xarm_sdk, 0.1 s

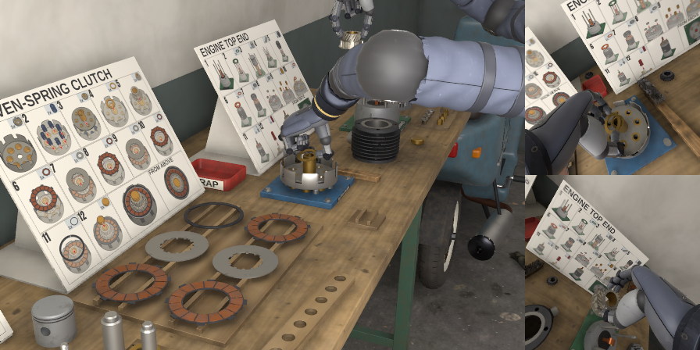R 585 -331 264, 0 0 -100, 100 -1 0, 38, tips 14 19 124, 24 72 125, 6 73 125, -10 43 56, -22 42 51. L 579 26 73, -3 -22 -97, -99 15 0, 21, tips 17 -22 106, 17 -72 108, 6 -44 66, -10 -42 60, -21 -41 54. Base. Camera 221 1205 532, 33 -87 -37, -93 -36 0
right.set_servo_cartesian([585.3, -330.9, 264.1, -179.8, 0.1, 89.7])
right.set_gripper_position(338)
right.move_thumb(14.0, 19.4, 124.4)
right.move_index(24.2, 71.9, 125.3)
right.move_middle(5.5, 73.2, 124.8)
right.move_ring(-10.3, 42.9, 55.9)
right.move_little(-22.0, 42.0, 50.9)
left.set_servo_cartesian([578.6, 25.8, 73.4, -179.7, -12.9, -98.6])
left.set_gripper_position(186)
left.move_thumb(16.8, -21.7, 106.4)
left.move_index(16.6, -71.5, 107.8)
left.move_middle(6.3, -43.8, 66.3)
left.move_ring(-10.4, -42.0, 59.6)
left.move_little(-21.4, -40.7, 53.9)
base.move(0.0, 0.0, 0.0)

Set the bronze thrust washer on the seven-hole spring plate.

right.set_servo_cartesian([584.9, -331.0, 265.1, -179.9, 0.1, 89.7])
right.set_gripper_position(209)
right.move_thumb(18.0, 47.4, 116.4)
right.move_index(22.0, 58.4, 122.0)
right.move_middle(5.5, 58.4, 119.2)
right.move_ring(-10.6, 42.4, 55.6)
right.move_little(-21.3, 41.2, 51.7)
left.set_servo_cartesian([577.5, 20.8, 72.2, -179.7, -12.9, -98.6])
left.set_gripper_position(53)
left.move_thumb(16.6, -23.7, 105.4)
left.move_index(17.7, -66.7, 106.7)
left.move_middle(6.2, -43.8, 67.0)
left.move_little(-21.4, -40.8, 53.6)
